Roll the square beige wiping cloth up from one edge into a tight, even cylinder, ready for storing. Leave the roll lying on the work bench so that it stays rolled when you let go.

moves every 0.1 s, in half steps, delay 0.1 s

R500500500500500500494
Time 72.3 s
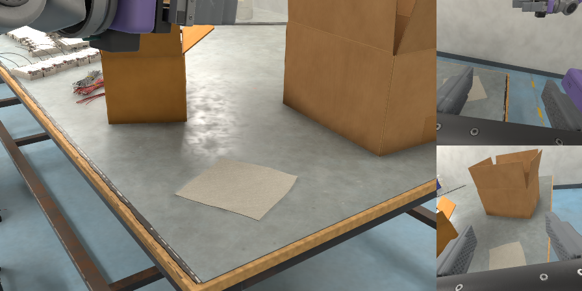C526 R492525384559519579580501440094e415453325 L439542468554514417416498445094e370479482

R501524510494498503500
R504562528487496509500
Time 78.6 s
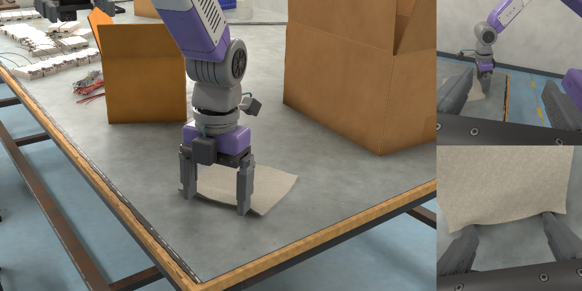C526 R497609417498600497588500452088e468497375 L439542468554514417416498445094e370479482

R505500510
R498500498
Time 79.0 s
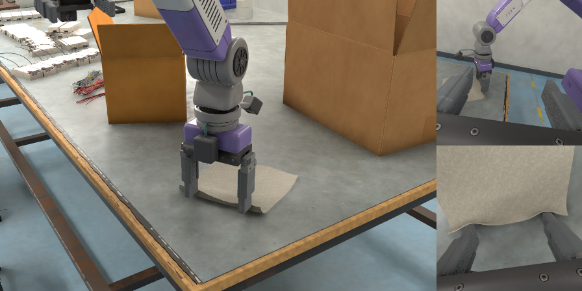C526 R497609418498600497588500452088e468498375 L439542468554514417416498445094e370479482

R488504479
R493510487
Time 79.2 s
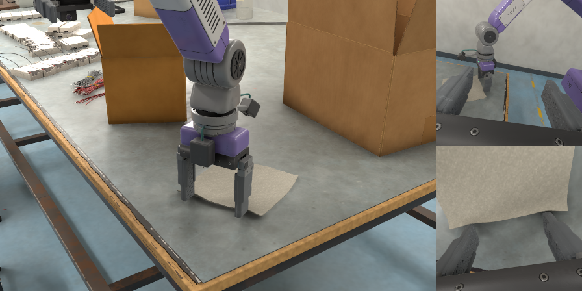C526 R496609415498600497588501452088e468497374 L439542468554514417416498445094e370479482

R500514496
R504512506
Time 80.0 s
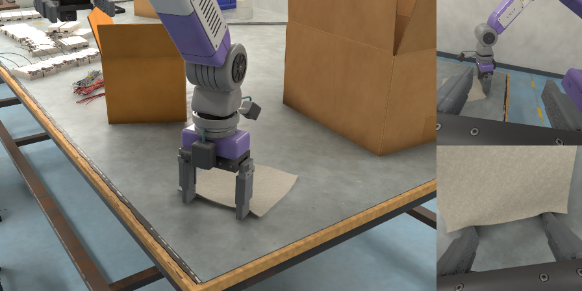C526 R496610416498600497587501452088e469498374 L439542468554514417416498445094e370479482

R505496508
R505498508
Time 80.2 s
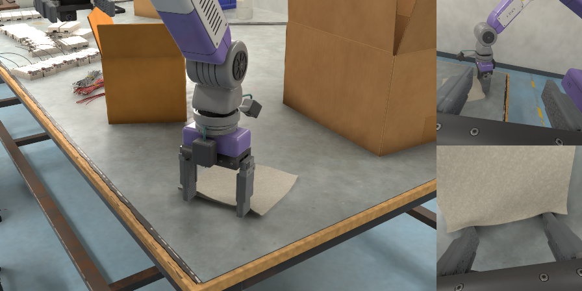C526 R497609417498600497587501452088e469498374 L439542468554514417416498445094e370479482

R503498506
R505498508
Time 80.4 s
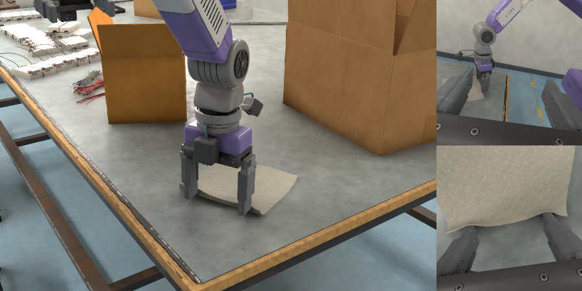C526 R497609418498600497587501452088e469498375 L439542468554514417416498445094e370479482

R505500510
R505500512
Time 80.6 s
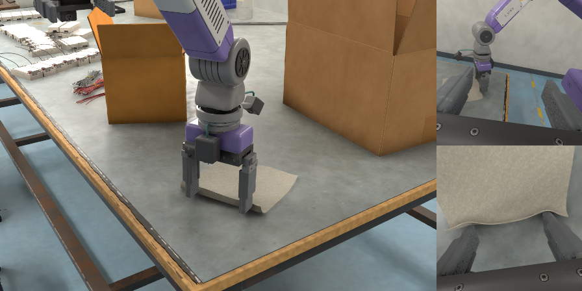C526 R498609419498600497587501452088e469498375 L439542468554514417416498445094e370479482

R507500511
R507500511
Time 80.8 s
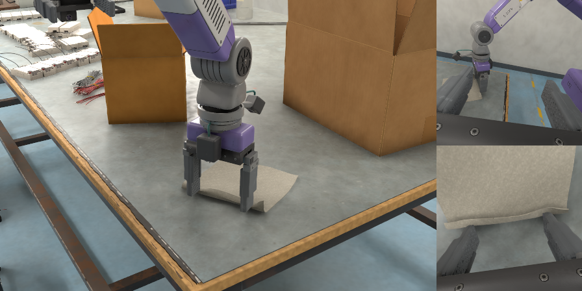C526 R498609420498600497587501452088e469499376 L439542468554514417416498445094e370479482

R507500511
R505504510
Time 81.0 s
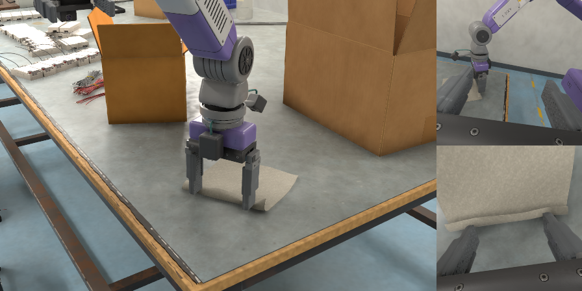C526 R499609421498600497587501452088e469500377 L439542468554514417416498445094e370479482

R503506508500500500490
R503504506500500500490
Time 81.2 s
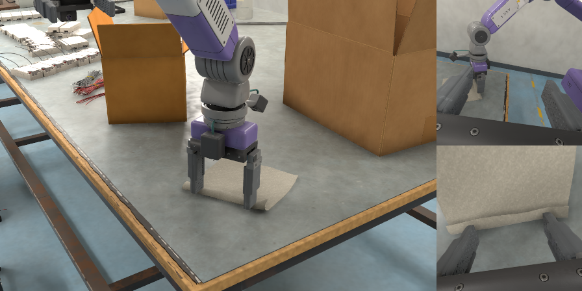C526 R499609422498600497587501452088e469501377 L439542468554514417416498445094e370479482

R502504504500500500490
R502504502500500500490
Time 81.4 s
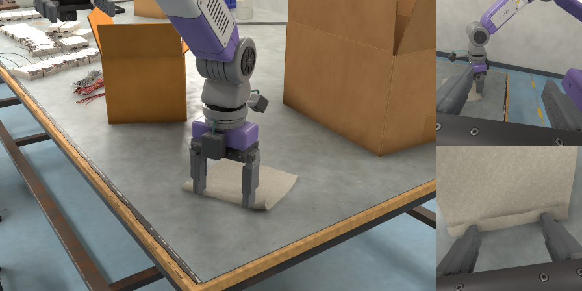C526 R500610423498600497588501452078e469502378 L439542468554514417416498445094e370479482

R500502500500500500490
R500500498500500500490
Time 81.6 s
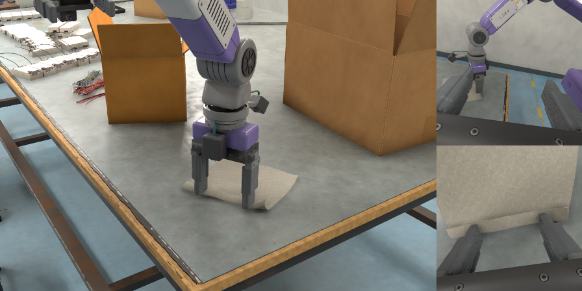C526 R500610423498600497588501452078e469503378 L439542468554514417416498445094e370479482

R500500498500500498490
R500500498500500498490
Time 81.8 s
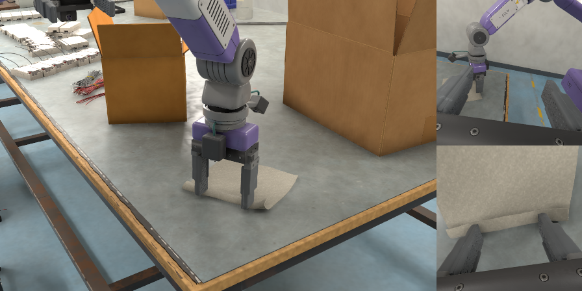C526 R500610423498600497588501452069e469502378 L439542468554514417416498445094e370479482

R498500500500500500490
R498500498500500500490
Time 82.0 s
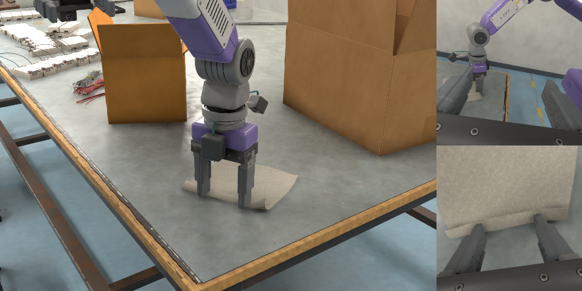C526 R500610423498600497587500452059e469502378 L439542468554514417416498445094e370479482

R500498498500500500490
R500490498500500500490
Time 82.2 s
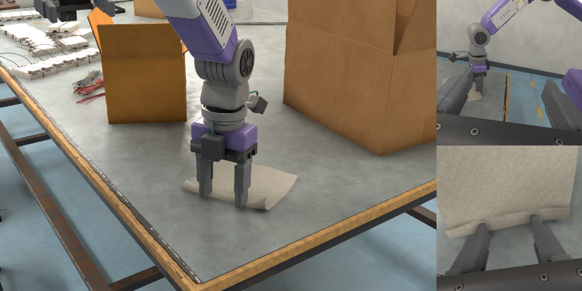C526 R500610422498600497587500452049e469502378 L439542468554514417416498445094e370479482

R500480498500500500530
R498472496504500500500
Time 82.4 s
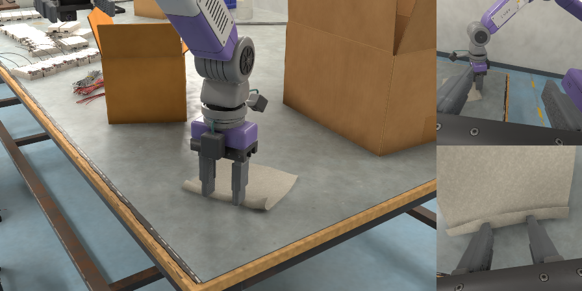C526 R500609422498600497587500452046e469501378 L439542468554514417416498445094e370479482

R495472492508500497500
R490482483511500493500
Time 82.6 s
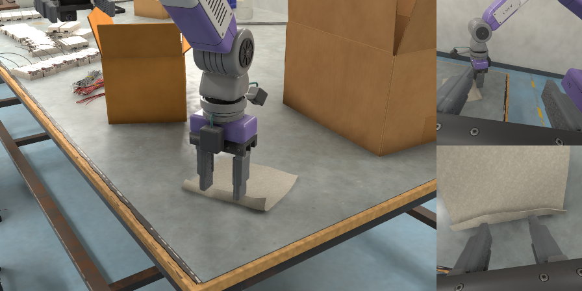C526 R499606422499600499587501452058e469499376 L439542468554514417416498445094e370479482

R488492475513500493500
R490498483510500495500
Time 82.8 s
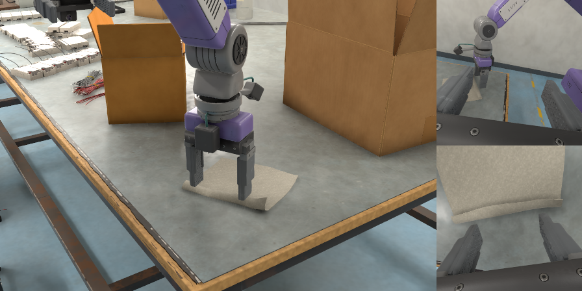C526 R498604420502600503588500452078e468495373 L439542468554514417416498445094e370479482

hold
hold
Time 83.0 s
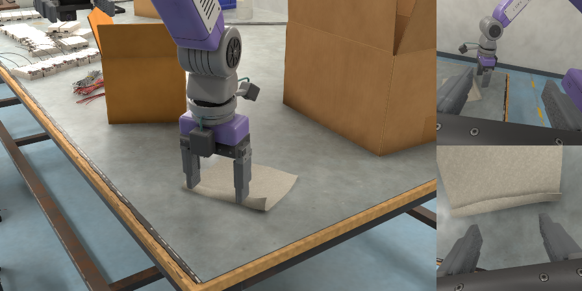C526 R497604418503600507588500452078e467492370 L439542468554514417416498445094e370479482

hold
R500512500489500507500e502518524
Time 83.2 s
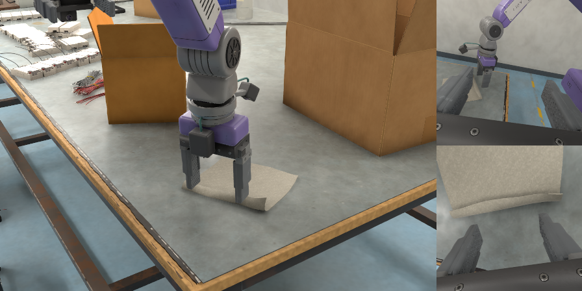C526 R497604418503600506588500452078e467492370 L439542468554514417416498445094e370479482

R502524502481500510500
R500526504487500507500
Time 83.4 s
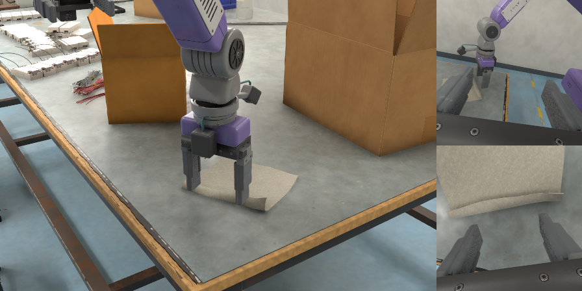C526 R497606418500600501588500452078e467493372 L439542468554514417416498445094e370479482

R500520500
R500516498
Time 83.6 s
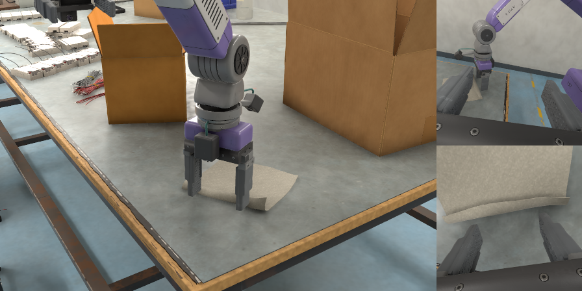C526 R497608419498600497587500451078e468497375 L439542468554514417416498445094e370479482

R500516500
R503512506
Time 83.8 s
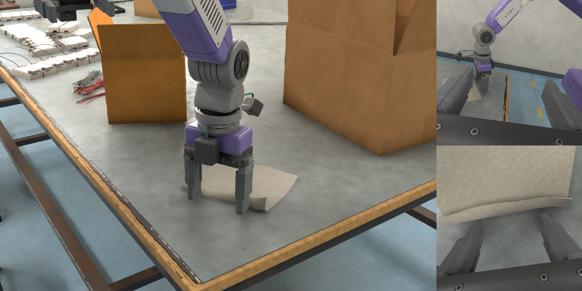C526 R497610418498600497587500452078e469498376 L439542468554514417416498445094e370479482

R507504511
R505496510
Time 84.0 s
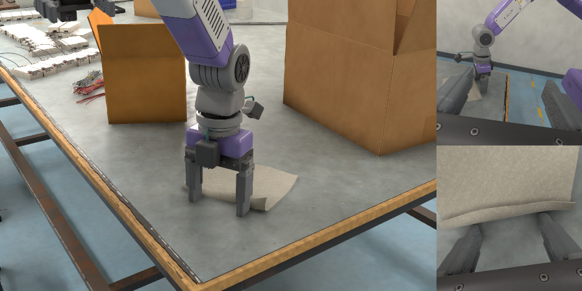C526 R498611419498600497587500451078e469500376 L439542468554514417416498445094e370479482

R503492508
R503492506
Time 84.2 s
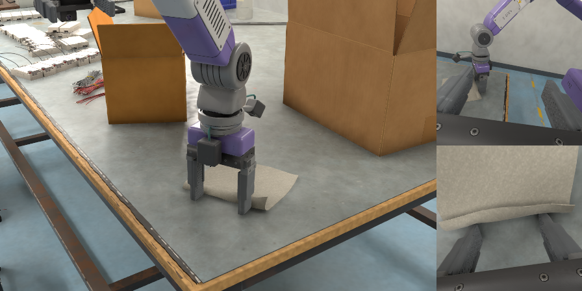C526 R498611420498600497587500451078e469500377 L439542468554514417416498445094e370479482

R503492506
R504492506
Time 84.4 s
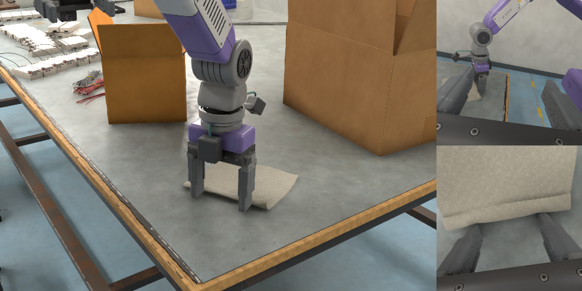C526 R499610421498600497587500451078e469500377 L439542468554514417416498445094e370479482

R504494506
R503496506
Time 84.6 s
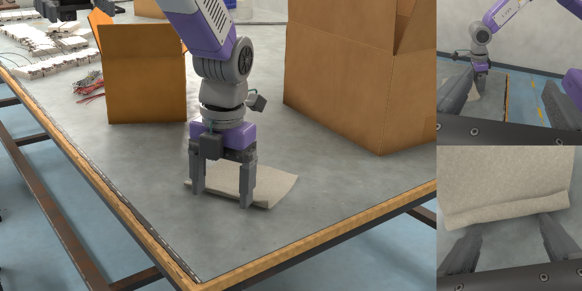C526 R499609421498600497587500451078e469500377 L439542468554514417416498445094e370479482

R503496508
R505496512
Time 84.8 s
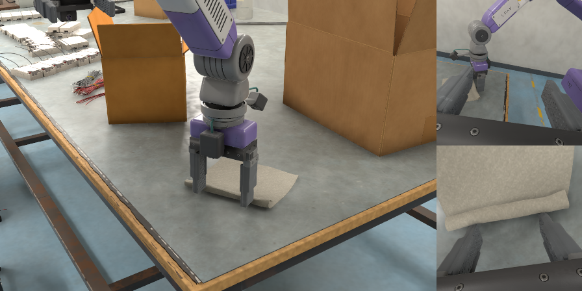C526 R499608422498600497587500452078e469500377 L439542468554514417416498445094e370479482

R509498513
R509500515
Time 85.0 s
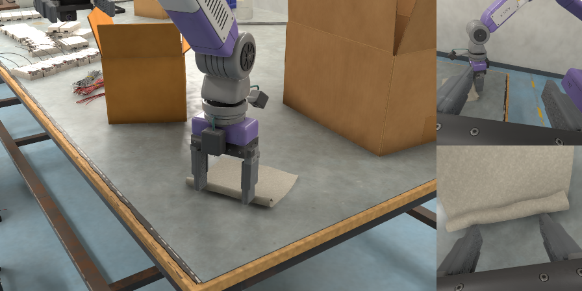C526 R500608423498600497587500452078e469501378 L439542468554514417416498445094e370479482

R509500515502500498500
R507502515504500498500e506512496
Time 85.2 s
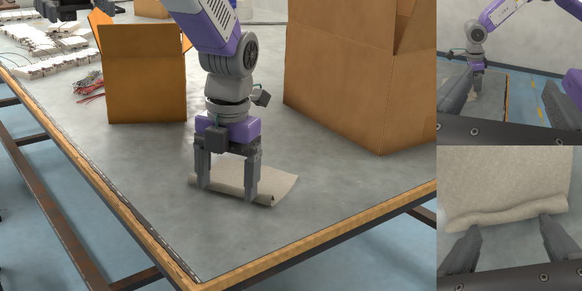C526 R501608425498600497587500452078e469502379 L439542468554514417416498445094e370479482

R507502515506500497500e507512493
R509502515e504512502
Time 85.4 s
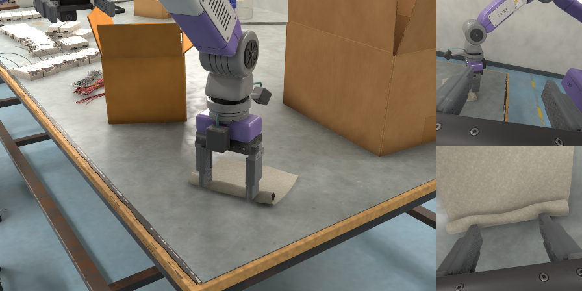C526 R502608427499600499587500451078e469503379 L439542468554514417416498445094e370479482

R512500519e501514510
R512502521e501518510
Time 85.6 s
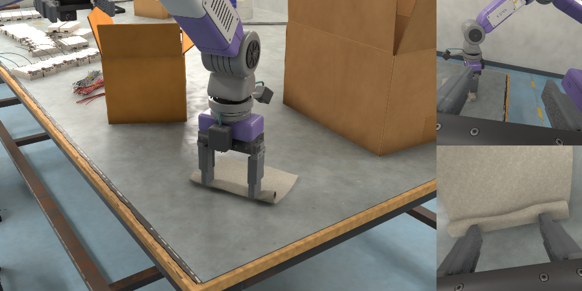C526 R503608429500600500587500452078e470504379 L439542468554514417416498445094e370479482

R510502519e501520516
R512500519
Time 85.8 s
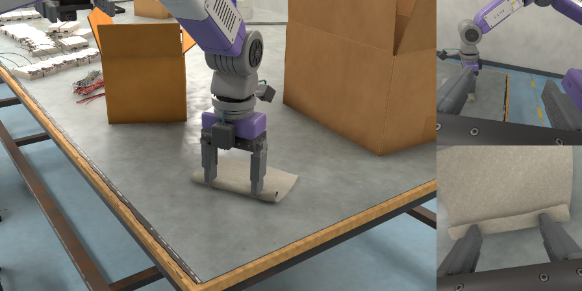C526 R504608431500600500587500452078e470506380 L439542468554514417416498445094e370479482

R510502519
R507504513
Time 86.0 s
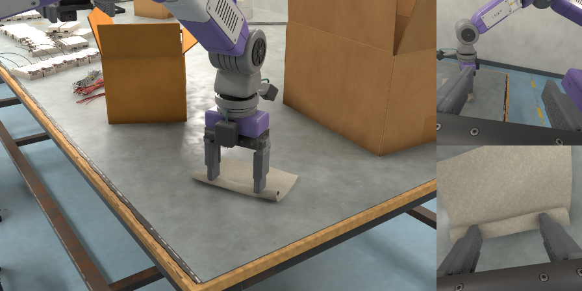C526 R506608433500600500587500451078e470508381 L439542468554514417416498445094e370479482

R502508504
R500506500
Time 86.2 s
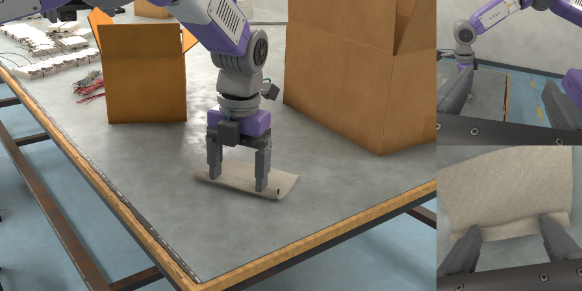C526 R506609434500600500587501452078e470510383 L439542468554514417416498445094e370479482

hold
R500500498
R500494498
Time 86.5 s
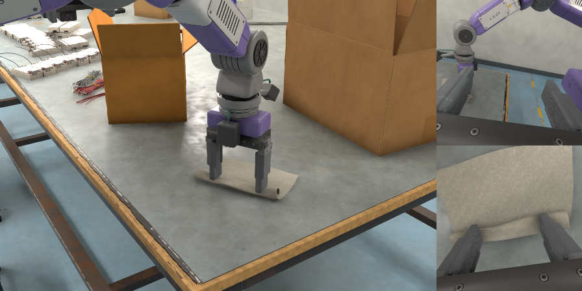C526 R506609434500600500587501452078e470510383 L439542468554514417416498445094e370479482

R500492500
R500490500
